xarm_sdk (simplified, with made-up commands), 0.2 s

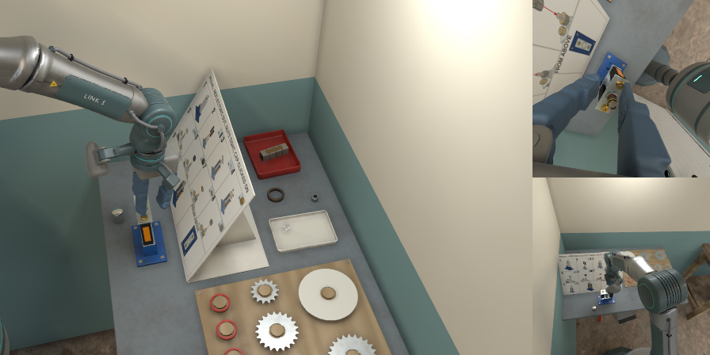R 439 295 170, -15 -11 -98, -77 -61 18, 34. Base. Camera 767 -478 1145, -6 68 -73, 99 13 4
arm.set_servo_cartesian([438.8, 295.4, 170.0, 169.6, 0.4, -51.6])
arm.set_gripper_position(317)
base.move(0.0, 0.0, 0.0)

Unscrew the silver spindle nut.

arm.set_servo_cartesian([417.0, 314.8, 170.4, 169.8, 0.1, -49.1])
base.move(0.2, 0.0, 0.0)
